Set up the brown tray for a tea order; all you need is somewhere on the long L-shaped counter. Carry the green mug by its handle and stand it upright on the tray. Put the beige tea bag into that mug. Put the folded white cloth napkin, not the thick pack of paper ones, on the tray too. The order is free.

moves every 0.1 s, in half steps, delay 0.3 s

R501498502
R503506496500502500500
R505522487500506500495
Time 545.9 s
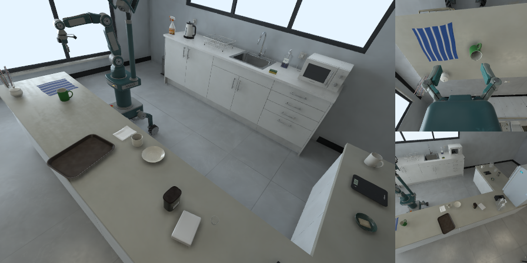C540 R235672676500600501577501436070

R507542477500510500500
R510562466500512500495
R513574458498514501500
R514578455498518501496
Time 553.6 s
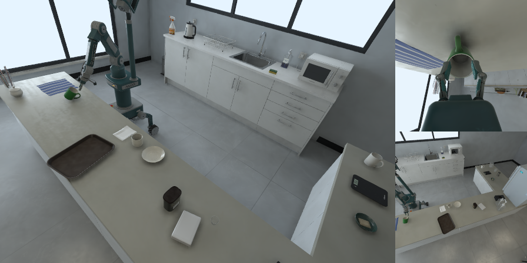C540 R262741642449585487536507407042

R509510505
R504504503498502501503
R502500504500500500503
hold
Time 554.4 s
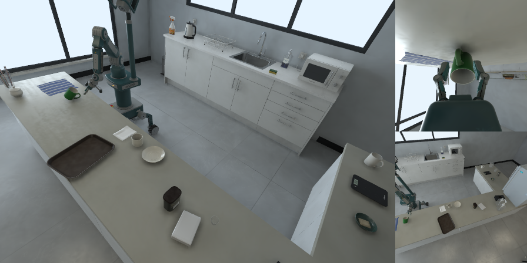C540 R269750643434574487525505403045

R485498501503494501500
R467498500506488499500
R454500502511484499500
R451502499513482498500
R454510497509488500500
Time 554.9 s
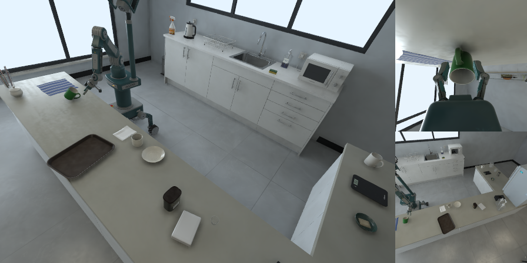C540 R267750643435575487528507404045

R463516498504494500500
R472520498
R479520497
R488512499
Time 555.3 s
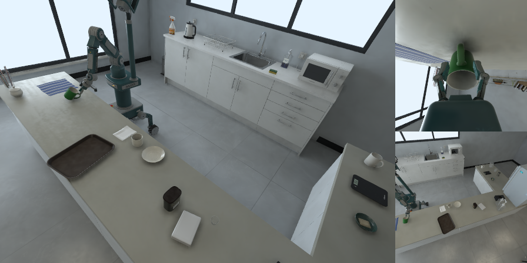C540 R257752643437576486537514408045

R496502502
R499498503
hold
hold
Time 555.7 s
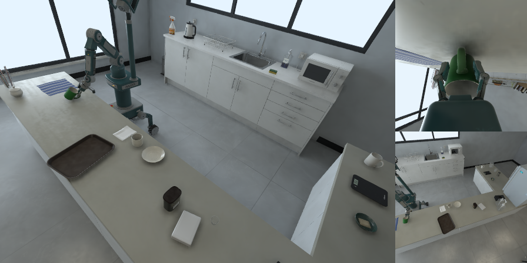C540 R253756642437576486538514409045

R501496502500498500460
R501496502500498500460
R499498503500500500460
R499498503500500500470
hold
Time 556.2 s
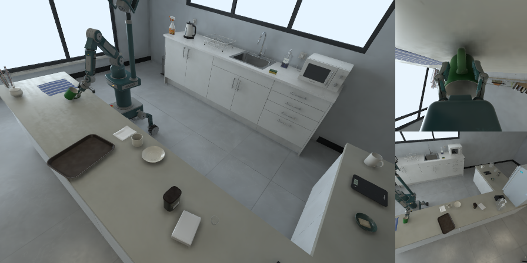C540 R253756642437576485539514409037

hold
R499496503
R496492502500502491500
R492488502503502483500
R487482500506500475500
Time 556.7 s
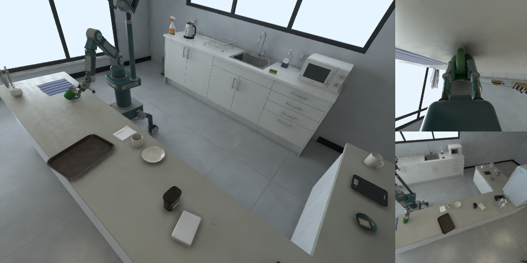C540 R253756642437576485539514409020

R484480499506500471500
R484480499506502471500
R484480499507502472500
R486480498507500472500
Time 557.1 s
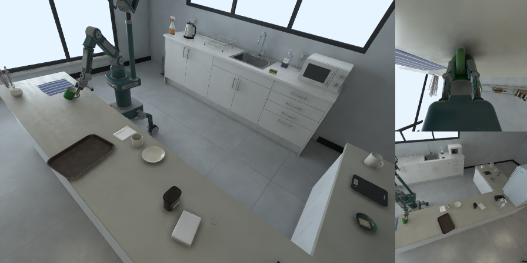C540 R251754642449585488540512409020

R483482497508500470500
R481484498507500468500
R481484498506500466500
R480482496508500465500
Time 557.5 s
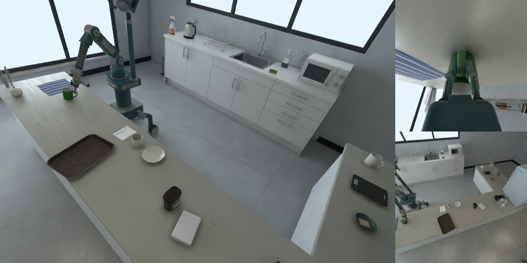C540 R247750641468595493541507409014

R482474495506500471500
R488462497504500480500
R492444497502500490500
R492432497
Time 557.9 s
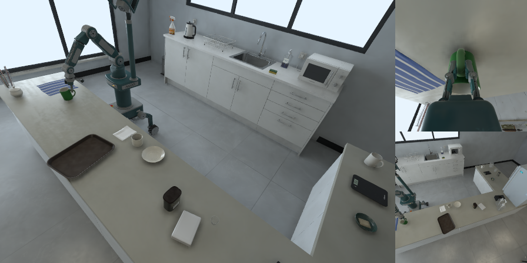C540 R243746640493600499542502409013

R494424496
R496424495
R496436495
R495450498
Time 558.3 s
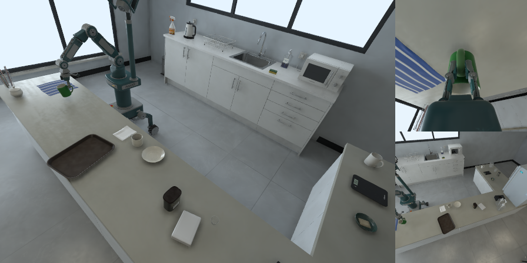C540 R241736639501600500542500409013

R497468499
R498482501
hold
hold
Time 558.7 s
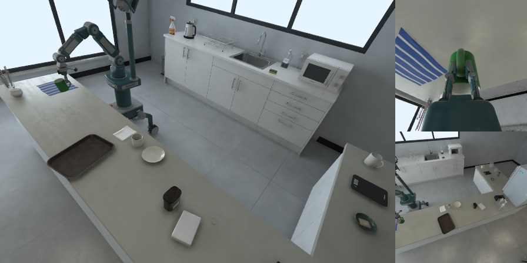C540 R240722637500600500542500409013

hold
B500501500
B500504499
B500510498
B500517498
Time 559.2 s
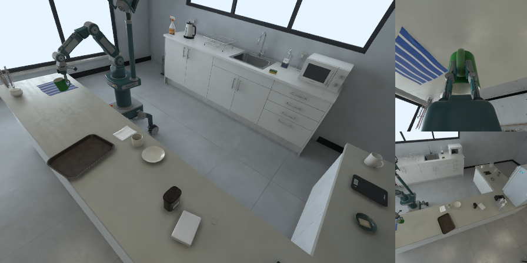C540 R240722637500600500542500409013

R504496498499500503500 B500523497
R505496497 B500528496
B500533495
B501538494
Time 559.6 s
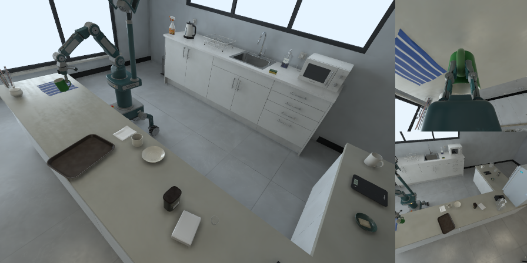C540 R242722636501600500541500409013

B501543493
B500548492
B500552491
B501556491
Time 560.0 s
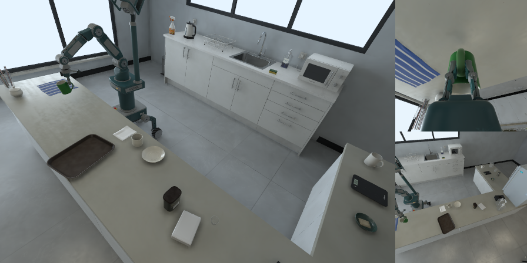C540 R253722626500600500540500408013

B501559491
B501563490
B500566490
B500568489
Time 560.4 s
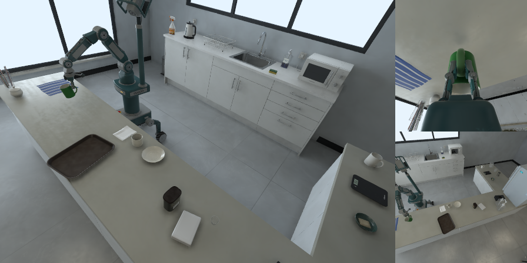C540 R265722614500600500537500407013

B501569489
B501570489
B501572489
B501572489
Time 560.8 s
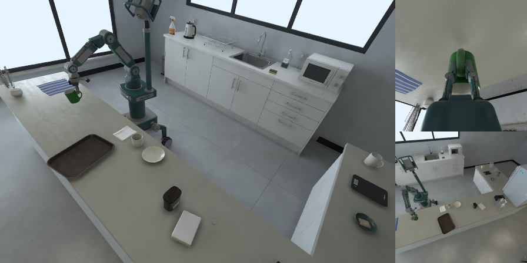C540 R286722594500600500534500406013

B501572488
B501572488
B501571489
B501569489
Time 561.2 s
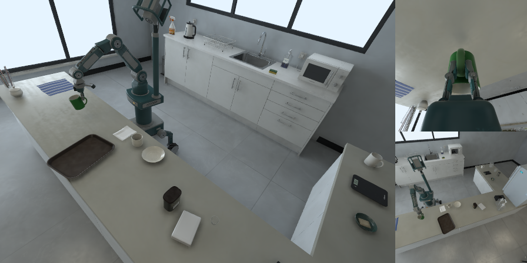C540 R304722574500600500531500405013

B501566489
B501563490
B500561491
B500558491
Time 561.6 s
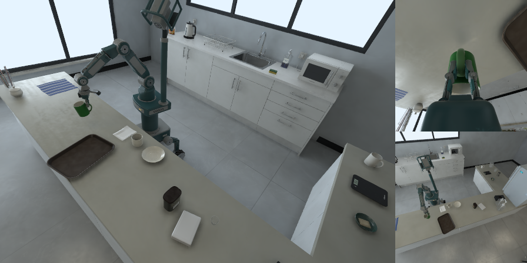C540 R322722554500600500527500404013

B500555491
B501550492
B501545493
B500541494
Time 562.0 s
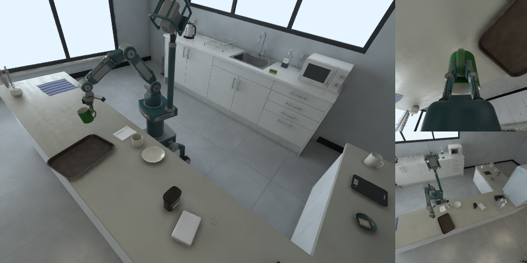C540 R335722538500600500525500403013

B500536494
B500530495
B500525496
B500519497
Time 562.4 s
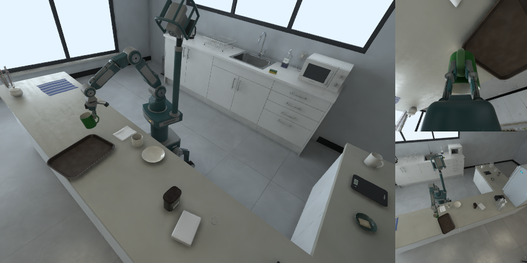C540 R347722523500600500522500403013

B500513498
B500507499
hold
hold
